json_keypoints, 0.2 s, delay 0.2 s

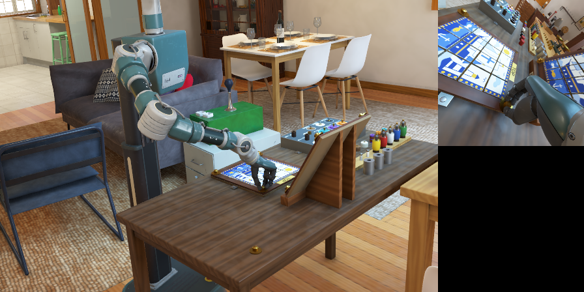R 481 22 818, 0 0 -100, 37 93 0, 9, tips 15 33 124, 23 57 125, 5 56 125, -10 43 56, -22 42 51. Base. Camera 1353 -1439 1605, -55 76 -34, 82 56 -7
{"arm": {"points": [481.3, 22.5, 937.5, 475.6, 8.6, 817.6, 486.3, 35.4, 817.4], "thumb": [15.1, 32.7, 123.9], "index": [23.5, 57.1, 125.2], "middle": [5.4, 56.1, 124.7], "ring": [-10.2, 42.7, 56.0], "little": [-21.8, 41.6, 50.7]}, "base": [0.0, 0.0, 0.000]}

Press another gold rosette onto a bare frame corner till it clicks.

{"arm": {"points": [481.0, 22.4, 937.5, 474.6, 6.3, 817.5, 487.4, 37.9, 817.4], "thumb": [15.1, 29.9, 124.2], "index": [23.9, 60.2, 124.7], "middle": [5.4, 59.4, 124.5], "ring": [-10.6, 42.2, 55.7], "little": [-21.4, 41.6, 50.6]}, "base": [-0.1, -0.1, -0.001]}
